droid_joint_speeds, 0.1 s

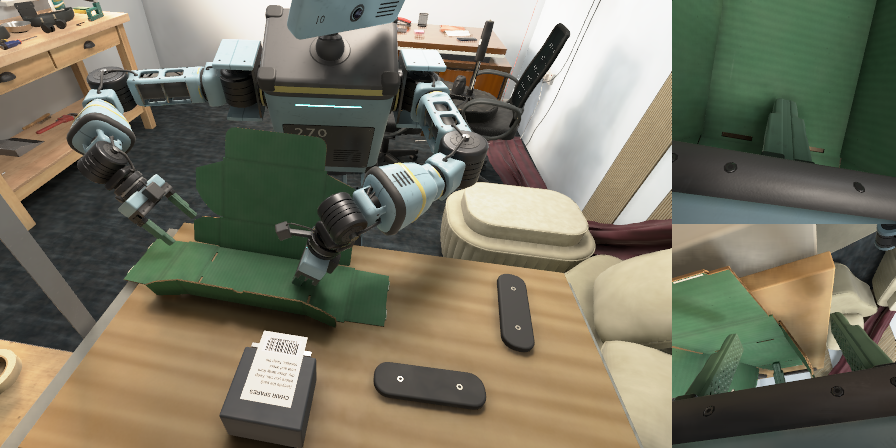R joints 105 86 -85 111 -56 60 -67, 434 -343 55, 13 66 -74, -98 19 0, 88. L joints 117 11 -93 71 105 -67 -45, 568 -47 36, -7 -41 -91, -98 18 -1, 0. Torso joints 374. Base. Camera 1054 24 627, -75 1 -66, -2 100 3

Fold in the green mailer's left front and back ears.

[-0.03, -0.33, 0.06, 0.19, -0.30, -0.25, 0.54, 0.20, -0.02, -0.01, 0.00, -0.03, -0.01, 0.01, -0.02, 1.00, -0.001, 0.000, 0.000, 0.00]
